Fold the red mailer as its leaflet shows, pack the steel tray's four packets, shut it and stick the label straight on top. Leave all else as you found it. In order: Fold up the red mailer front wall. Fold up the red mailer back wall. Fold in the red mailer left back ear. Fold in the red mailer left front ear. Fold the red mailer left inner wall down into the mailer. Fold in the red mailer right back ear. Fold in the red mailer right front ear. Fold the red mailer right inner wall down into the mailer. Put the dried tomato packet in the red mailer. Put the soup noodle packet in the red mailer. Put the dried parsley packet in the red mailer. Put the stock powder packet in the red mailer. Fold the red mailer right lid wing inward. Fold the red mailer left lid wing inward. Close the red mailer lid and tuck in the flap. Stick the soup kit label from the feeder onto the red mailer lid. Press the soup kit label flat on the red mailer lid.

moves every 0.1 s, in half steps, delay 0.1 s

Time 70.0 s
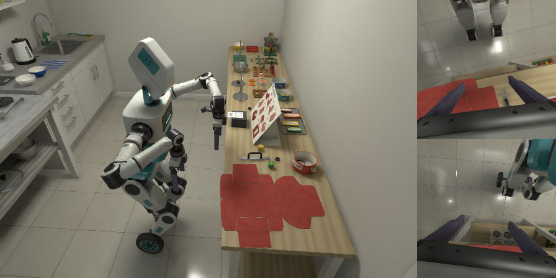C537 R466751493500600500515500599128e407700449 L517747564500600500515500599128e502685638

hold
B500500498
B499500491
B499500483
B499500474
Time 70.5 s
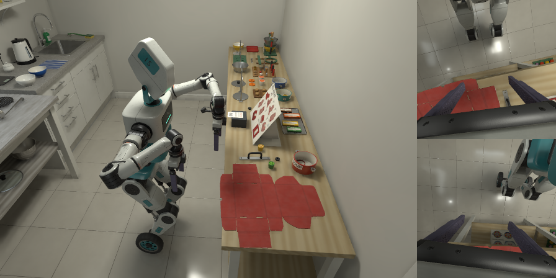C537 R463751491500600500517500598128e403700449 L516747562500600500517500599128e503685636

R498500499 B498500466
L500500497 B497500458
B497500451
B497500444
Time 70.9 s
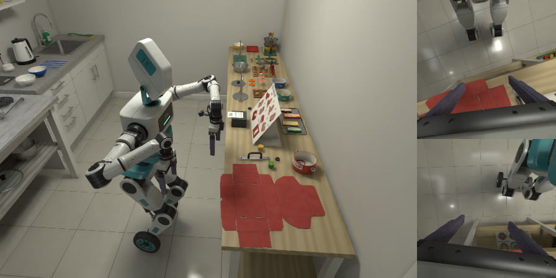C537 R452751486500600500527500596128e391701450 L512747551500600500527500596128e506685627

B496500438
B496500433
B495501428
R498500499 B495501425
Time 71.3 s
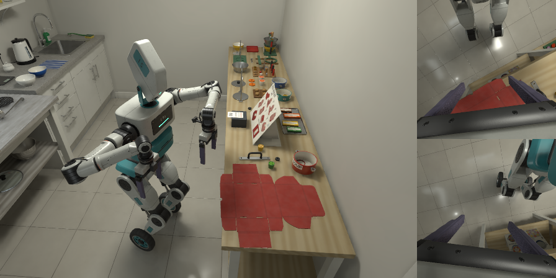C537 R430751480500600500546500589128e364701456 L501747532500600500545500589128e511685609

B495500422
B496500420
B495500419
L500500500 B495501419
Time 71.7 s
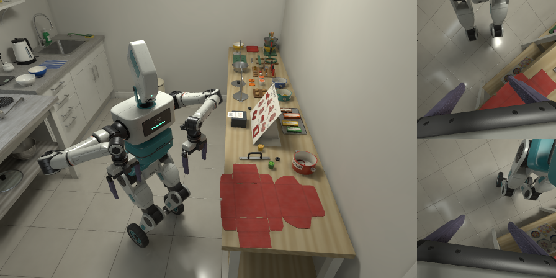C537 R398751479500600500568500573128e324701476 L480747509500600500568500573128e510685578

B495501420
B495500422
B495500424
B496500428
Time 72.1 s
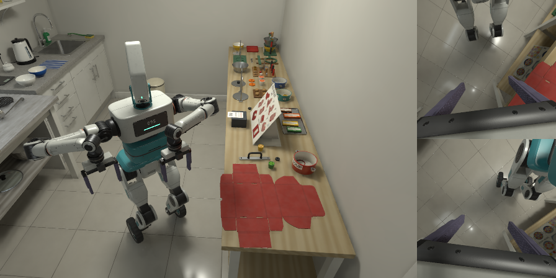C537 R370751485500600500584500555128e298701500 L458747495500600500583500555128e503685555

B496501433
B496500438
B497500444
R500500500 B497500450
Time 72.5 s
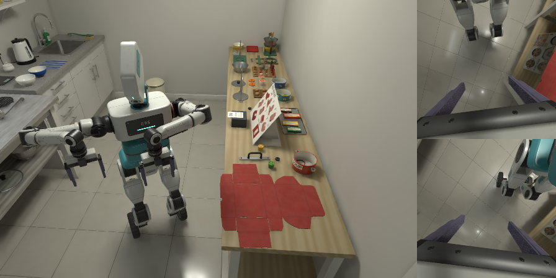C537 R352751494500600500592500540128e285701519 L440747488500600500592500540128e496685541

B497500458
L502500501 B498500466
B499500474
R501500498 L503500500 B499500481
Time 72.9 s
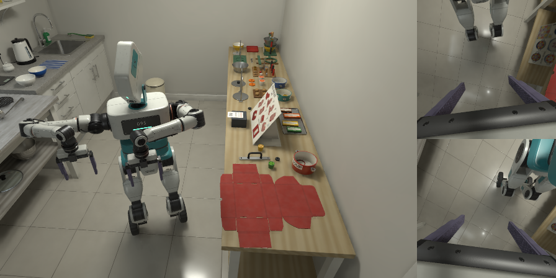C537 R340751502500600500596500528128e276701536 L426747486500600500596500528128e488685530

R503500500 B499500490
R503500500 B502500497
B510500499
B522500498
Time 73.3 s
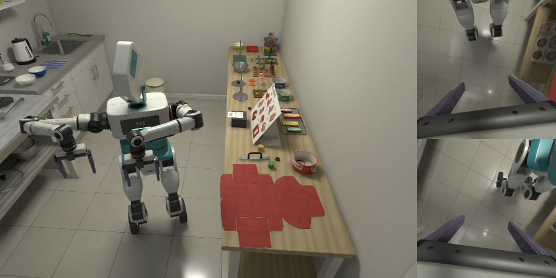C537 R338751503500600500597500526128e275700539 L424747484500600500597500526128e486685526

B533500496
B542500495
B550500494
B557500493
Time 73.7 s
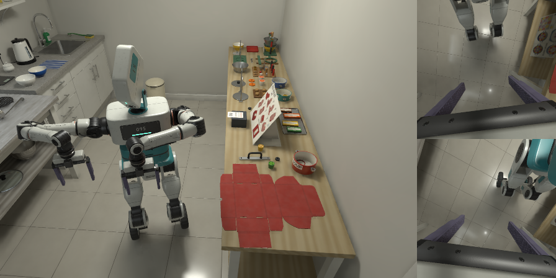C537 R341751486500600500597500524128e278700524 L427747467500600500597500524128e489685508

B562500492
B565499491
B565499491
B564499492
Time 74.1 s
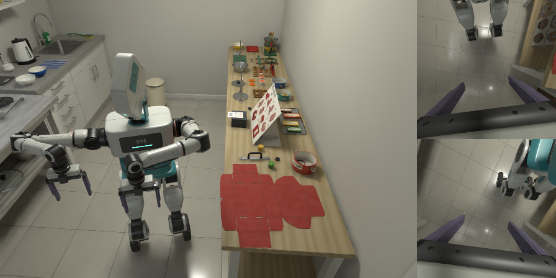C537 R345751464500600500598500522128e282700506 L430747442500600500598500522128e493685486

B561500492
B557500493
B550500494
B542499495
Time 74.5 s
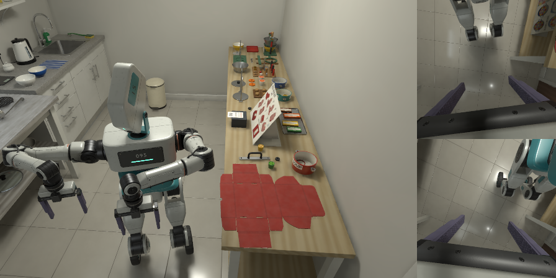C537 R349751437500600500598500519128e288700478 L433747413500600500598500520128e498685452

B532500495
B522500497
B511500499
B503500502
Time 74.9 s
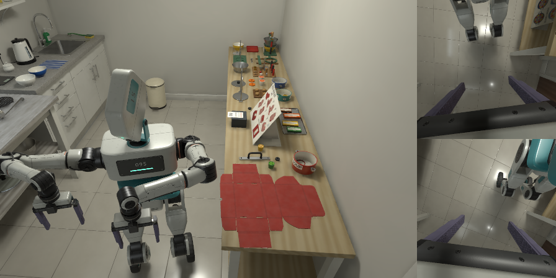C537 R350751427500600500598500519128e289700470 L434747403500600500598500519128e499685441

B499500507
B500500515
B502500523
B503500530
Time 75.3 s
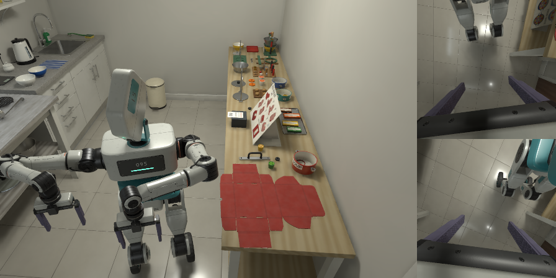C537 R352751425500600500598500522128e290700466 L438747404500600500598500522128e501685442

L503500500 B503500537
B503500544
R501500498 B503500550
B503500556
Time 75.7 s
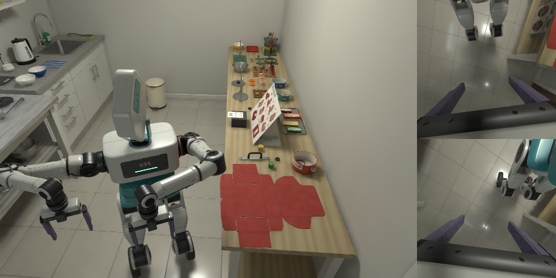C537 R364751416500600500594500533128e296700451 L451747405500600500594500533128e508685451

B504500562
R502500501 L502500501 B505500566
B505501570
B504501574
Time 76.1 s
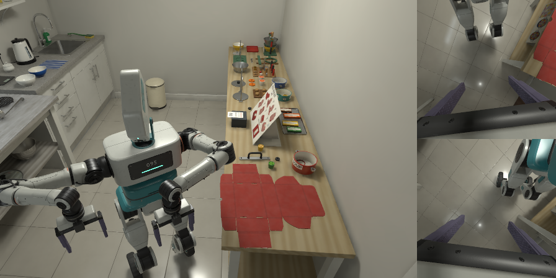C537 R384751405500600500586500551128e310699427 L472747411500600500586500551128e519685467

B504500578
B505500580
B505500581
B505501582
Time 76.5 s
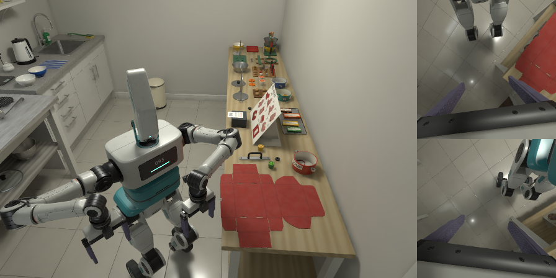C537 R415751397500600500569500572128e341699396 L498747427500600500569500572128e529685495

B505501583
B505500582
B505500581
B505500579
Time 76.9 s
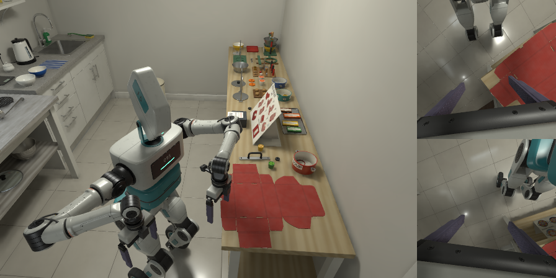C537 R441751397500600500552500586128e365699382 L515747444500600500551500586128e531685515

B505500576
B505500573
B504501570
B504501565
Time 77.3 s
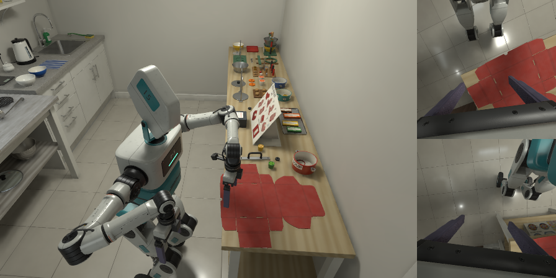C537 R470751404500600500528500596128e406699369 L530747469500600500528500596128e526685544

B504500560
B504500555
B503500549
L500500500 B502500542
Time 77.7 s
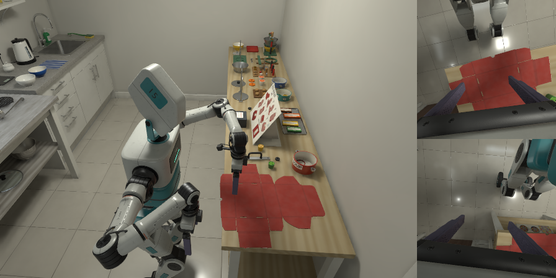C537 R487751412500600500513500599128e426699367 L536747485500600500513500599128e521685557

B502500535
R498500499 B502500528
B501500521
L500500497 B501500514
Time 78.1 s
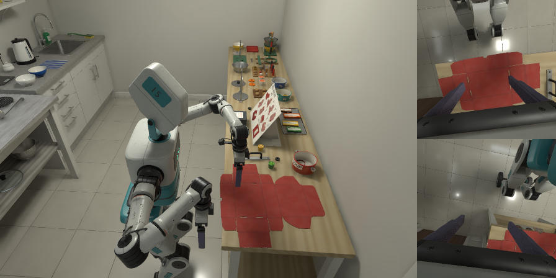C537 R497751418500600500503500600128e442699368 L539747496500600500503500600128e516685567

R498500499
hold
hold
hold
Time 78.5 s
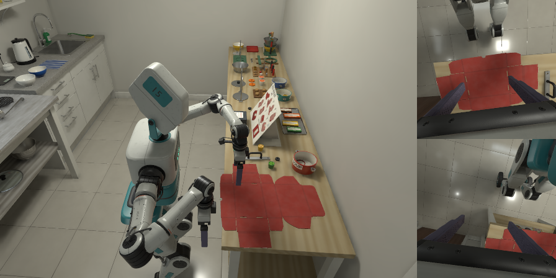C537 R498751419500600500501500600128e446700368 L539747497500600500501500600128e515685568

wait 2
R500500500500502500500
R504500498503508500500
R510500497506516499500
R515502496507524497500
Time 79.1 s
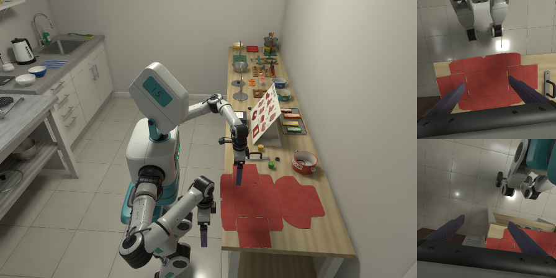C537 R499751419500600501505499600128e445702368 L539747497500600500501500600128e515685568

R522502496510534497500
R526502494514542498500e494520498
R532504493516550499500
R536506494518558498500
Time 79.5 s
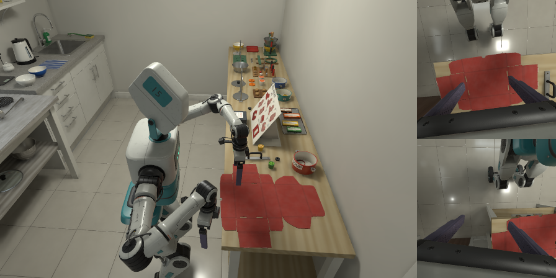C537 R503752418503600508528491596128e444705367 L539747497500600500501500600128e515685568

R541510495522562501500
R546512494524566505500e504540498
R552514496526572509500e512540501
R557514499526574511500e522548504
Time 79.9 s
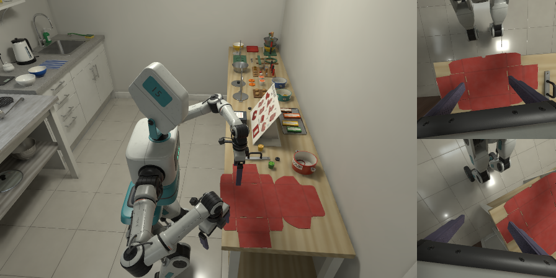C537 R513754417509597523573478564128e445715367 L539747497500600500501500600128e515685568

R559518503527574514500e525550506
R563522508529574518500
R567524513528574523500e536544511
R570524519527574524500e544536514
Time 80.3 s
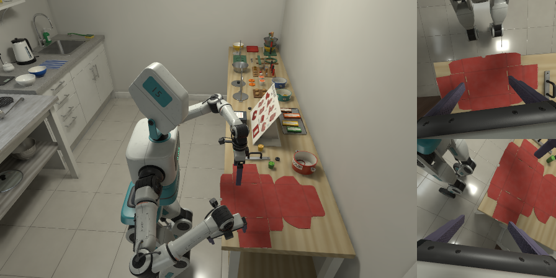C537 R526758418514592537598481509128e453726369 L539747497500600500501500600128e514685568

R571524524525572528500e552528517
R572524530521568530500e555524520
R573522533518564530500e560518523
R570520536515562531500e560506523
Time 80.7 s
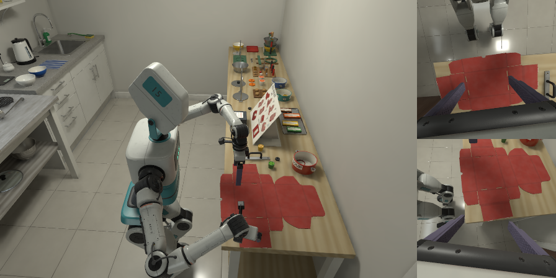C537 R542764423516588545590506457128e466732374 L539747497500600500501500600128e515685568

R568516536512560528500e559500525
R564512534507556527500e557494526
R561510534506554526500e555488527
R558506529501552523500e550482526
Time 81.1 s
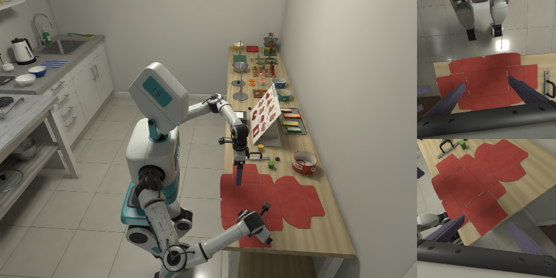C537 R557767431516588545559528425128e479731380 L539747497500600500501500600128e514685568

R553502526499548519500e547480527
R549500521498544516500e540476524
R546498516496538512500e540470524
R541496512496534509500e532472521
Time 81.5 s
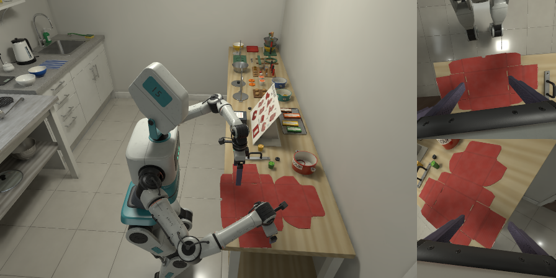C537 R569768436518590539525534409128e489725385 L539747497500600500501500600128e515685568

R533494509495530506500e524478518
R526494504496526505500e521480515
R520494502498520503500e515482511
R514494501499514502500
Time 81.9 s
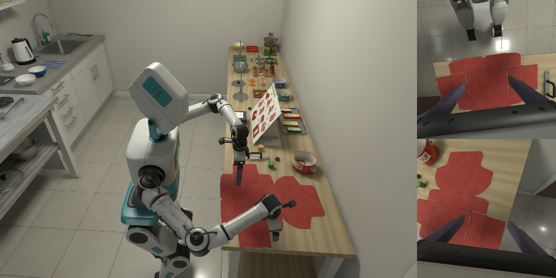C537 R576766438520593532503532405128e494720389 L539747497500600500501500600128e514685568

R509496501497508500500
hold
R500500500500500500500
hold
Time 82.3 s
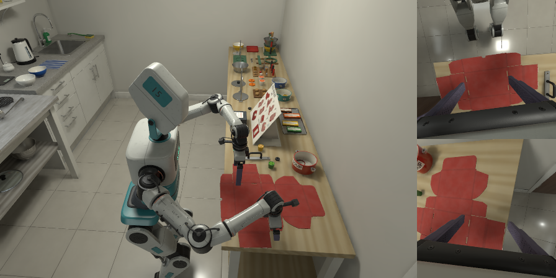C537 R577766438521593529498530405128e495720390 L539747497500600500501500600128e514685568

hold
L515518523494456498460
L530536544491412496460
L537544554487396498460
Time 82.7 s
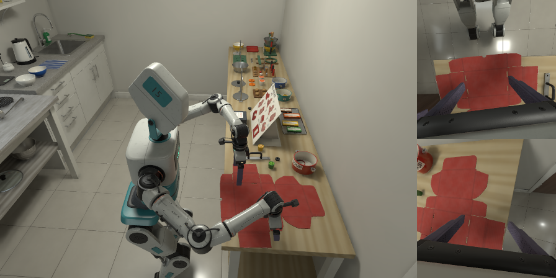C537 R577766438521593530498531405128e495720390 L541750501502600498478503598128e514686575

L540542551486396499500
L541542552486398502500e489508556
L544540552485398504460
L547538551482398504460
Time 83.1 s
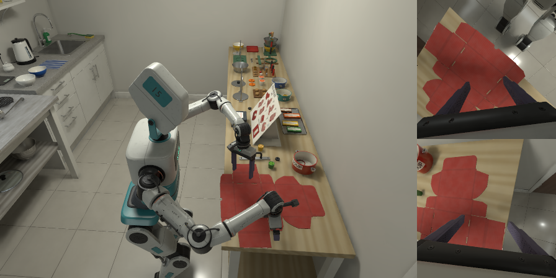C537 R577766438521593530498531405128e495720390 L549758511506599491421510561088e513688585

L550538553481398506460
L554538556480398508460
L554538559479398512460
L556536560478398514460e486522539
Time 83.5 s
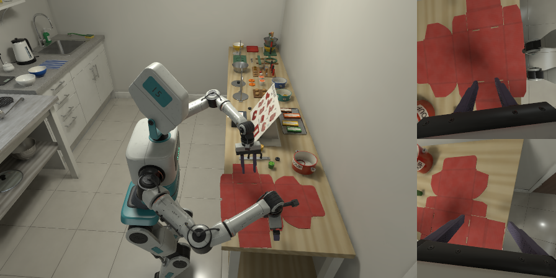C537 R577766438521593530498531405128e495720390 L561768524511598482403507477048e510694598

L556538563475400514460e486520537
L557538565474400516470e485520534
L556538570474402519500e489528529
L555538571473402520500e487528528
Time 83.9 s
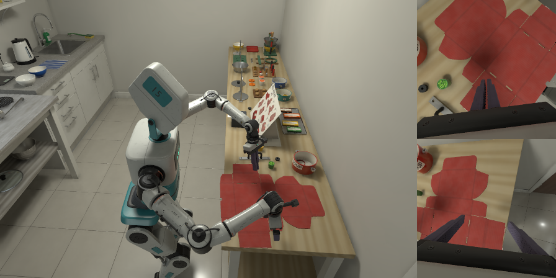C537 R577766438521593530498531405128e495720390 L572775536516596475439489422006e508698603

L550536568473410520500
L530522544483444513500
L511506515495480504500
hold
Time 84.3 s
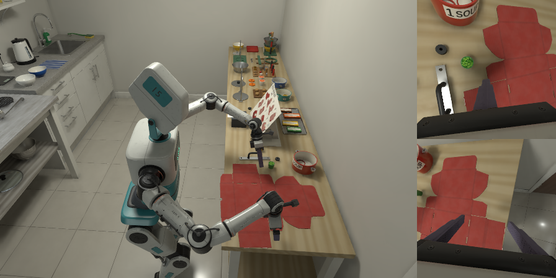C537 R577766438521593530498531405128e495720390 L582782549519593469497469405000e506703608

hold
hold
hold
hold
L500500497
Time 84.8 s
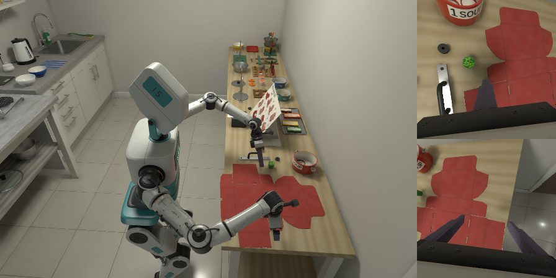C537 R577766438521593530498531405128e495720390 L583782549520593469498469405000e506703608

hold
hold
hold
R508540506500500500460 L500518500
R515580511500500500460 L499538502
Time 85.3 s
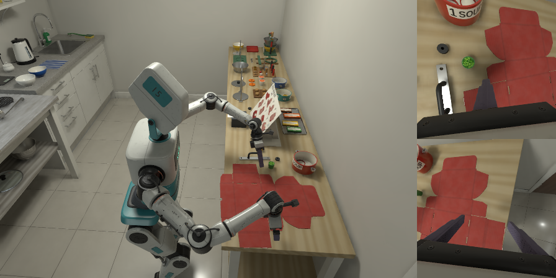C537 R577766438521593530498531405128e495720390 L583782549520593469498469405000e506703608

R515592511500500500460 L500548503
R511582508501500498460 L500540503
R506572505501500498460 L499524502
R500560503500500500460 L497508500
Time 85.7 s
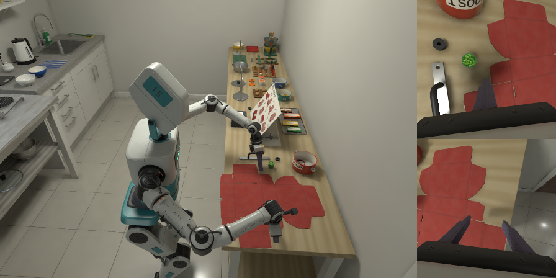C537 R580786440521593530498531405088e496728392 L582791549520593469498469405000e507708607

R479532502500500500460 L478500499
R456526503500500500460 L458500500
R439520513503498502460 L450500501
R440508511506500505460 L449496503
